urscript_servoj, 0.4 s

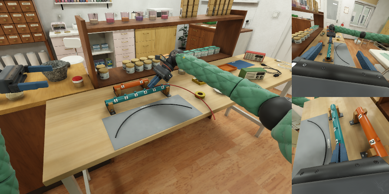R joints 80 8 -77 63 -56 86 -79, 832 215 930, -52 55 -65, 73 69 0, 3. L joints 10 32 50 131 -70 89 -24, 489 498 1111, 61 -79 -7, -79 -61 -5, 110. Torso joints 562. Camera 146 31 1339, 79 24 -56, 29 -96 0
servoj([1.4048, 0.1392, -1.3425, 1.1026, -0.9709, 1.5000, -1.3838]) # right
rq_move(249) # right
servoj([0.1744, 0.5529, 0.8759, 2.2814, -1.2274, 1.5530, -0.4161]) # left
rq_move(0) # left
set_torso([0.562])

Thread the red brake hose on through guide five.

servoj([1.3895, 0.1481, -1.3326, 1.1383, -0.9647, 1.4569, -1.3450]) # right
rq_move(255) # right
